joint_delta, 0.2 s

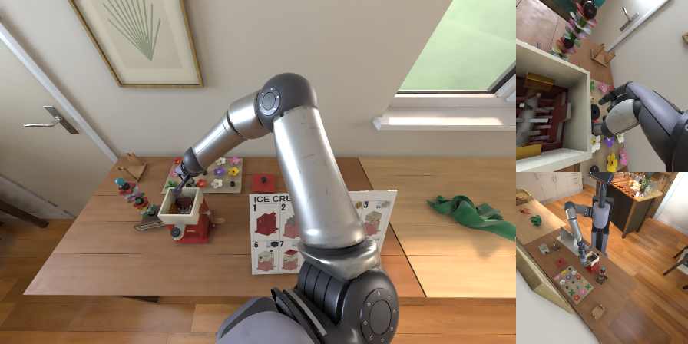R joints 129 16 25 99 -102 -16 74, 567 -60 168, 0 1 -100, 95 30 0, 24, tips 12 14 104, 12 65 105, 5 37 62, -8 34 55. Torso joints 817. Base. Head -35 50. Camera 115 -46 685, 53 -37 -77, -57 -82 0

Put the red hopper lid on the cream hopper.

R560535467548506476534499t500500500i500500500m500500500r500500500 B500500500
